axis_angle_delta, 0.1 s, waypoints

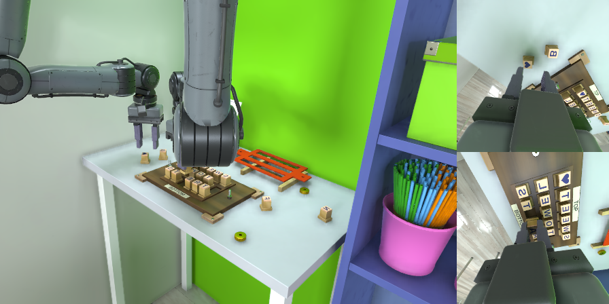R 262 31 84, 0 0 -100, 99 -13 0, 19. L 296 236 69, 0 0 -100, 57 -82 0, 40. Base. Camera -340 -587 495, 72 57 -40, 63 -77 4

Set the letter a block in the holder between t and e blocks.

right position: -0.4 0.7 -1.5; rotation: 0.11 0.09 0.99 1.0; gripper: 0.0
left position: -0.2 1.4 -0.6; rotation: -0.02 0.02 1.00 4.7
base: 0.0 0.0 0.0
